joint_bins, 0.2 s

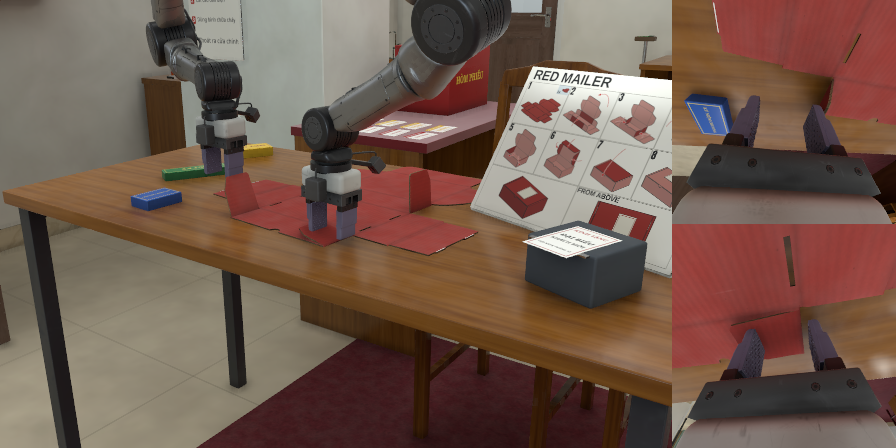R joints 32 43 -113 111 18 -61 84, 154 -195 822, 0 1 -100, 25 -97 -1, 56. L joints 13 33 -98 119 9 -85 111, 81 91 877, 0 0 -100, 25 -97 0, 56. Torso joints 573. Base. Camera -450 -1162 1208, 51 80 -32, 84 -54 -1

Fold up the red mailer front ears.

128 128 128 128 128 128 128 153 128 112 133 117 132 122 126 152 128 128 128 128
